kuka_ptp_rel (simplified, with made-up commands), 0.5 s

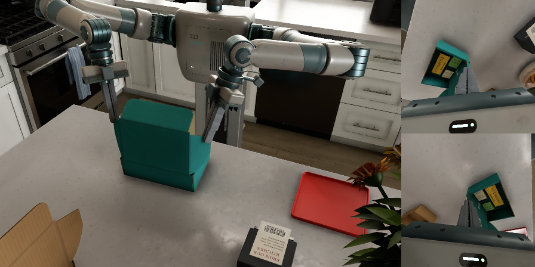R joints 118 39 -104 104 -76 70 17, 637 -146 195, 26 23 -94, -72 69 -3, 2. L joints 107 41 -89 102 -81 80 13, 645 152 194, 25 -24 -94, 76 65 3, 2. Torso joints 676. Base. Camera 1457 385 808, -78 -24 -58, -30 95 1

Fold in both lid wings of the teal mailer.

R: PTP_REL {A1 5.79, A2 -8.85, A3 -5.83, A4 3.42, A5 -4.76, A6 1.51, A7 46.81}
R: GRIP(0.0)
L: PTP_REL {A1 5.12, A2 -6.86, A3 -5.51, A4 4.86, A5 -6.10, A6 3.01, A7 46.80}
L: GRIP(0.3)
